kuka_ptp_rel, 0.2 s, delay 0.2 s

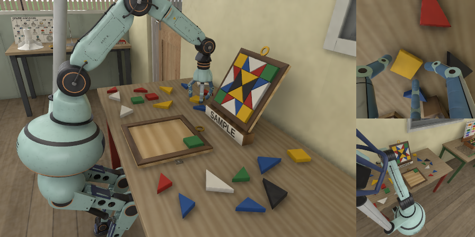R joints 2 26 89 1 53 57, 521 -19 845, 1 0 -100, 51 -86 0, 66, tips 0 -63 147, 26 15 146, -26 15 148. Torso joints 155. Base. Camera -36 -1009 1323, 36 81 -47, 92 -39 2

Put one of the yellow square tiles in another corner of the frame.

PTP_REL {A1 0.00, A2 0.04, A3 -0.05, A4 0.00, A5 0.02, A6 0.00}
GRIP(66.0)
